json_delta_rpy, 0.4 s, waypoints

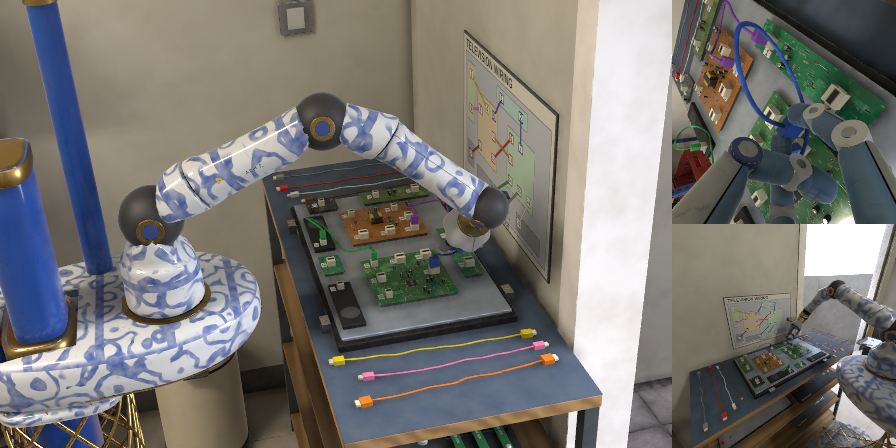R 631 82 104, 1 74 -67, -1 -67 -74, 24, tips 0 29 102, 15 3 150, -15 6 150. Base. Camera 119 -1454 1053, 15 86 -49, 98 -21 -6

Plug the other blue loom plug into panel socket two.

{"arm": {"position": {"x": 5.6, "y": -0.8, "z": -2.2}, "rotation": {"roll": 1.2, "pitch": -1.9, "yaw": -0.8}, "grip": 0.06, "thumb": {"thumb_x": 0.0, "thumb_y": -0.1, "thumb_z": 0.1}, "index": {"index_x": -12.5, "index_y": -0.8, "index_z": -4.5}, "middle": {"middle_x": 13.1, "middle_y": -2.9, "middle_z": -5.2}}}
